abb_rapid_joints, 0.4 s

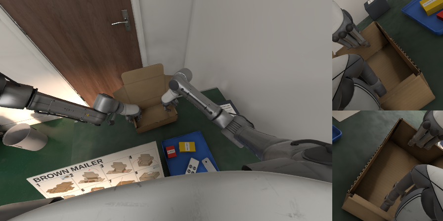R joints 29 20 -33 97 53 -93 -51, 558 -110 55, 4 -24 -97, -15 96 -24, 7, tips 16 34 133, 22 66 135, 7 48 70, -11 46 63. L joints 73 49 -122 104 14 -5 53, 510 109 43, 0 2 -100, -19 98 2, 3, tips 15 -31 134, 19 -52 132, 7 -49 63, -11 -46 60. Torso joints 823. Base. Head -9 57. Camera 122 -9 728, 53 -8 -84, -15 -99 0
T_ROB_R: MoveAbsJ [29.0,20.4,-33.3,96.9,53.1,-93.0,-51.2], vmax, fine, tool0;
T_ROB_R: g_MoveTo 6.8;
T_ROB_R: Set_thumb [15.9,33.9,133.3];
T_ROB_R: Set_index [22.2,65.5,135.0];
T_ROB_R: Set_middle [7.2,48.2,70.4];
T_ROB_R: Set_ring [-10.8,45.8,62.8];
T_ROB_L: MoveAbsJ [72.8,48.6,-122.4,104.0,14.0,-4.8,52.9], vmax, fine, tool0;
T_ROB_L: g_MoveTo 2.9;
T_ROB_L: Set_thumb [15.4,-31.2,134.3];
T_ROB_L: Set_index [18.9,-51.7,131.8];
T_ROB_L: Set_middle [7.4,-48.9,63.4];
T_ROB_L: Set_ring [-11.0,-46.1,60.4];
Set_torso [823.4];
Set_base [0.0,0.0,0.0];
Set_head [-8.6,57.4];

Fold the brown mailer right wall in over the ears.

T_ROB_R: MoveAbsJ [30.0,19.8,-35.3,96.0,51.4,-93.7,-50.7], vmax, fine, tool0;
T_ROB_R: g_MoveTo 8.5;
T_ROB_R: Set_thumb [15.8,33.4,132.5];
T_ROB_R: Set_index [17.8,67.9,134.9];
T_ROB_R: Set_middle [7.2,48.1,71.4];
T_ROB_R: Set_ring [-10.8,44.8,62.8];
T_ROB_L: MoveAbsJ [71.3,48.3,-121.7,102.6,13.9,-3.8,52.5], vmax, fine, tool0;
T_ROB_L: g_MoveTo 0.3;
T_ROB_L: Set_thumb [17.2,-50.6,128.5];
T_ROB_L: Set_index [20.0,-45.3,129.0];
T_ROB_L: Set_middle [7.3,-48.5,67.8];
T_ROB_L: Set_ring [-11.0,-46.2,61.0];
Set_head [-8.7,57.3];
